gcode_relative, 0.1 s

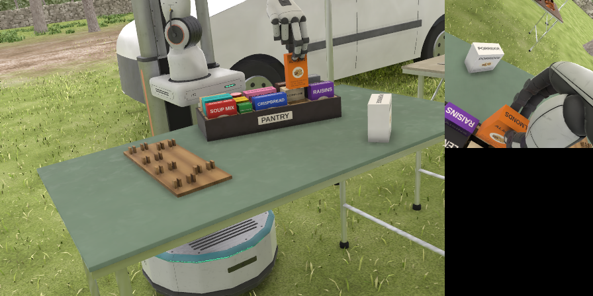R 493 192 236, 1 -1 -100, 96 -28 1, 27, tips 22 44 176, 33 93 178, 9 92 178, -15 61 79, -31 60 72. Base. Camera 1697 -748 491, -83 43 -34, 50 86 -12

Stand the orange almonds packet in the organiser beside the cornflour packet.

G91 G1 X-0.2 Y-0.1 Z-11.3 A0.0 B0.0 C0.0 S13.0
